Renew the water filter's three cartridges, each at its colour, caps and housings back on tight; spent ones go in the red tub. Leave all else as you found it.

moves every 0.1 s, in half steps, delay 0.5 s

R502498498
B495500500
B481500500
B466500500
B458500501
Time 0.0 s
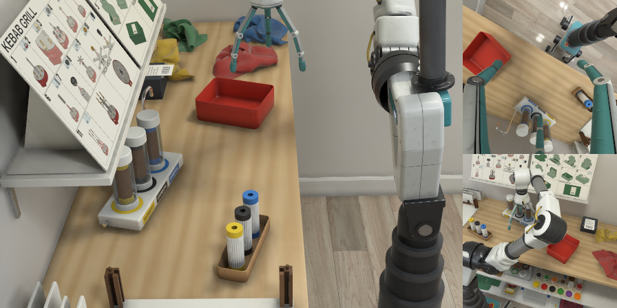C533 R508686641500600500494500400175t500404700i583548700m417548700e582613691

B461500501
B473500500
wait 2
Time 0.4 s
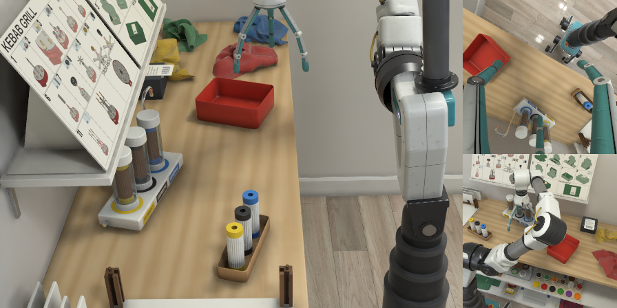C533 R512686641501600500494500400175t500404700i583548700m417548700e586613691

hold
hold
hold
hold
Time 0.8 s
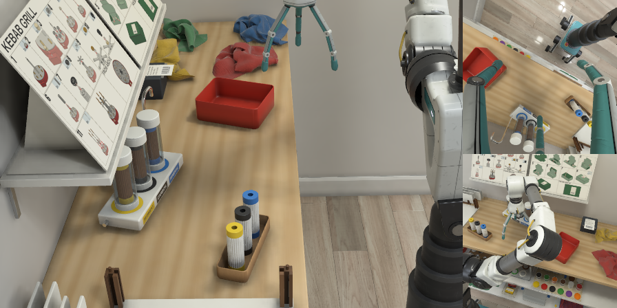C533 R527685640500600500495500400175t500404700i583548700m417548700e601613690

hold
R502496498t500504500i496498500m504498500e497508510
R504494497t500510500i491495500m509495500e494512513
Rt500512500i490494500m510494500e494512513
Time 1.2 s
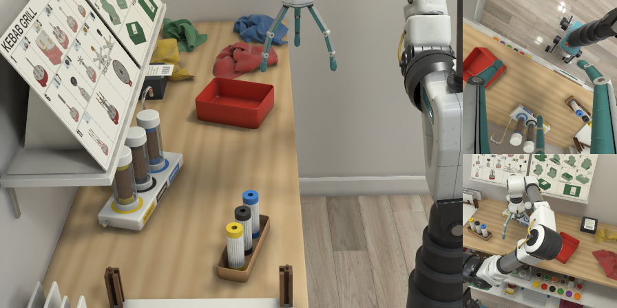C533 R527686640500600500495500400175t500404700i583548700m417548700e601613690

Rt500511500i491495500m509495500
Rt500511500i491495500m509495500
Rt500511500i491495500m509495500
Rt500511500i491495500m509495500
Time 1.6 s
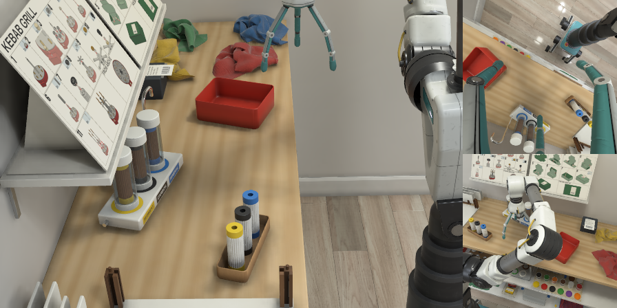C533 R526686640500600500495500400173t500407700i580546700m420546700e601613690

Rt500511500i491494500m509494500
Rt500511500i490494500m510494500
R501496496t500511500i490494500m510494500
R503494495t500511500i490495500m510495500
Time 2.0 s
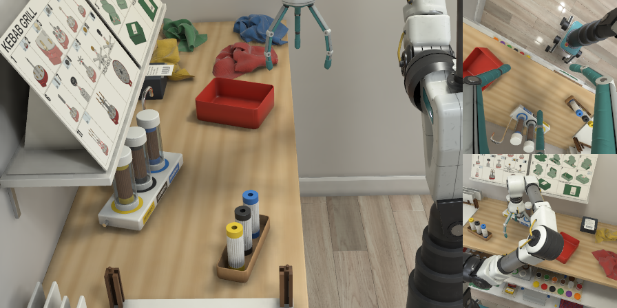C533 R527685640500600500495500400141t500424700i567539700m433539700e600614691

Rt500511500i490495500m510495500
R505496495t500512500i490494500m510494500
Rt500503500i497498500m503498500
Rt500514498i482490497m518490497
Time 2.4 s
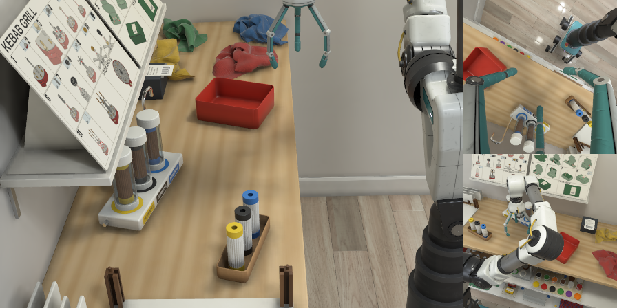C533 R527685640500600500495500400111t500439700i554531700m446531700e600614691

Rt500503500i497498500m503498500
Rt500510498i488493498m512493498
Rt500495501i506503501m494503501
R500496502i505503501m495503501
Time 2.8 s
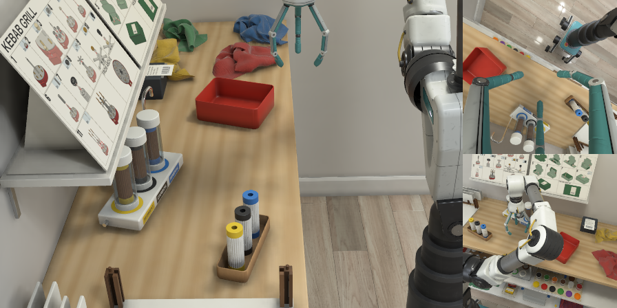C533 R527685640500600500495500400082t500454700i541524700m459524700e600614691

R499496508498504502500
R498496516497506505500
R497496525495510505500
R497496535493512507500
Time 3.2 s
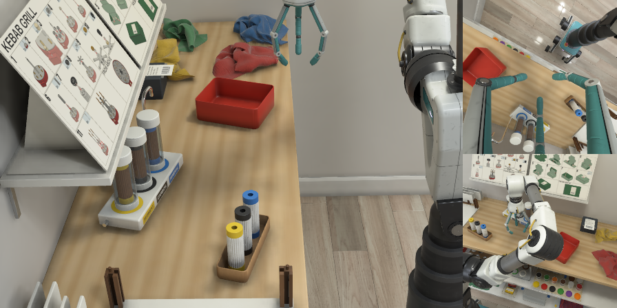C533 R527685640500600500495500400059t500463698i530518698m470518698e600614691

R494496543493516507500
R493496551489518510500
R494500559487520510500
R493504566485522510500
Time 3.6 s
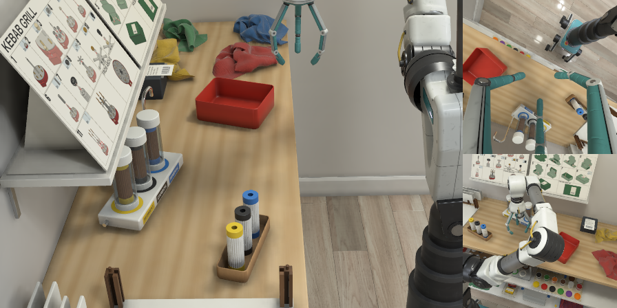C533 R526685642499600498492498400074t500457700i537522700m463522700e601615692

R494510570483524510500
R492518572481524511500
R490526572481524511500
R486536569479524509500
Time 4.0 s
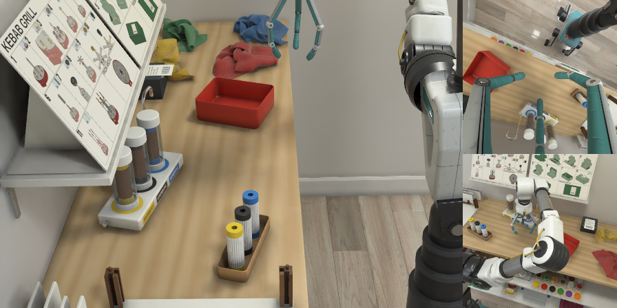C533 R525684649494600493484492402074t500457700i538522700m463522700e605620697

R481546563477524507500e512614557
R476556556475522506500e502624554
R470566545474520504500e489630550
R462574532474518502500e474636544
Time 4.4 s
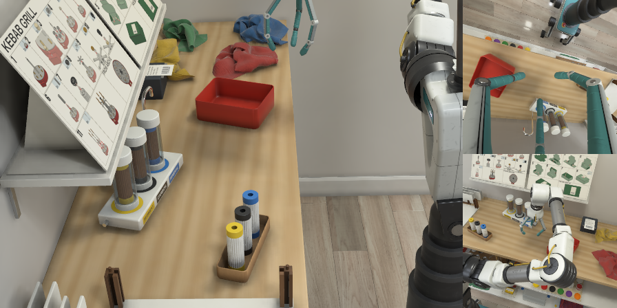C533 R522686661486598484471480406074t500457700i538522700m463522700e611632706

R454580515476514499500e461636538
R443586494476510499500e446638530
R434588473477506497500e428632520
R425588452479502497500e411624511
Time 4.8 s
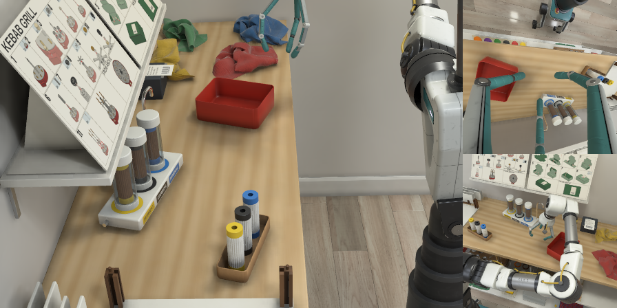C533 R518694671479594472460466415074t500457700i538522700m463522700e614650716

R419584431483498494500e399610498
R414578409487494494500e383596486
R412570389491488495500e373582476
R411562371495486495500e364564465
